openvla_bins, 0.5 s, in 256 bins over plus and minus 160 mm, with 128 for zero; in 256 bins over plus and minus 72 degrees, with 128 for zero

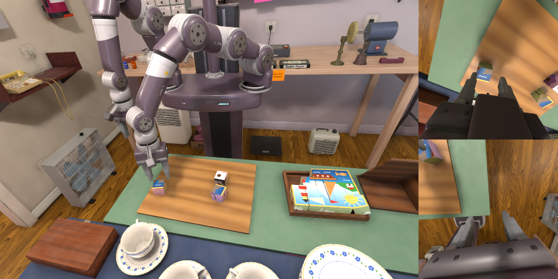R -299 -22 844, 9 80 59, -99 1 14, 60. L -173 122 725, 9 80 59, 99 -13 2, 49. Base. Camera 1357, -9 -80 -59

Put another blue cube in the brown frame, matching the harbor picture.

128 128 128 128 128 128 162 122 134 133 129 133 132 132 128 128 128
